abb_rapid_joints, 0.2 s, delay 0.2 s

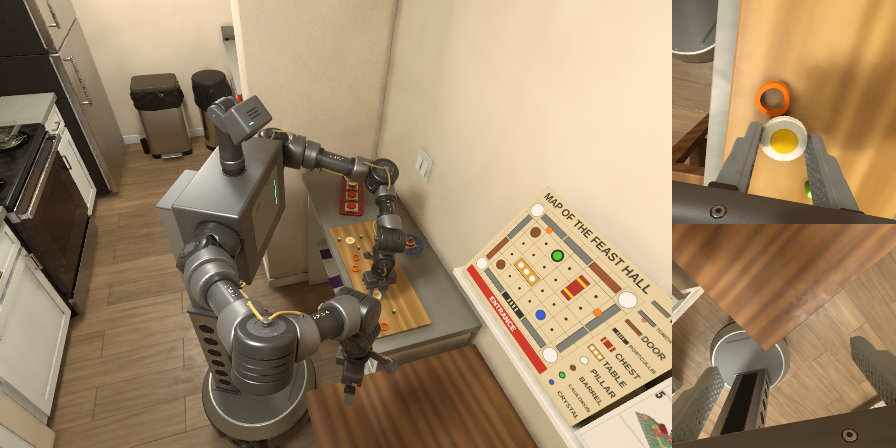R joints -56 134 48 119 -65 12 157, 458 -350 261, 0 0 -100, 0 -100 0, 110. L joints 80 9 -108 87 -70 -9 -74, 494 74 55, 0 0 -100, 89 46 1, 38. Torso joints 927. Base. Camera 461 -805 1217, -11 72 -69, 98 19 4
T_ROB_R: MoveAbsJ [-56.2,134.1,47.6,119.1,-64.5,12.1,157.3], vmax, fine, tool0;
T_ROB_R: g_MoveTo 110.0;
T_ROB_L: MoveAbsJ [80.0,8.5,-108.0,86.7,-70.1,-9.1,-74.2], vmax, fine, tool0;
T_ROB_L: g_MoveTo 37.9;
Set_torso [926.7];
Set_base [0.0,0.0,0.0];

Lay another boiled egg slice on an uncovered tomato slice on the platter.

T_ROB_R: MoveAbsJ [-56.2,134.0,47.6,119.0,-64.5,12.1,157.1], vmax, fine, tool0;
T_ROB_L: MoveAbsJ [80.6,23.5,-108.7,102.2,-69.9,-13.2,-74.5], vmax, fine, tool0;
T_ROB_L: g_MoveTo 36.9;
